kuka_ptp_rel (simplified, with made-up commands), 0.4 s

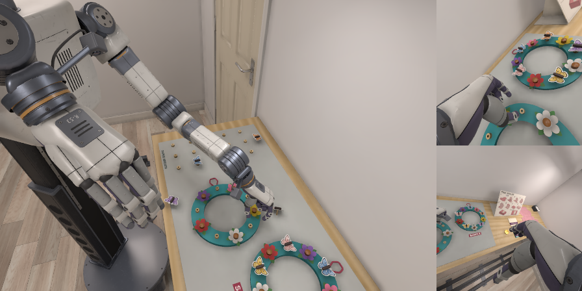R joints 95 58 -67 132 -107 105 -101, 449 -221 506, 0 0 -100, 98 -21 0, 96, tips 15 -12 123, 21 106 124, 4 106 125, -13 107 122, -28 104 102. L joints 32 6 -37 67 6 -61 47, 640 60 84, -4 -17 -99, -98 -16 7, 23, tips 15 -20 125, 16 -72 126, 6 -44 74, -10 -40 66, -21 -39 59. Torso joints 890. Base. Camera 649 -390 800, -22 70 -68, 95 30 0

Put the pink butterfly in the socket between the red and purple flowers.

R: PTP_REL {A1 -0.02, A2 -0.01, A3 -0.02, A4 0.18, A5 -0.03, A6 0.04, A7 0.17}
L: PTP_REL {A1 2.37, A2 4.44, A3 8.93, A4 -8.79, A5 18.69, A6 7.71, A7 -7.86}
L: GRIP(22.4)
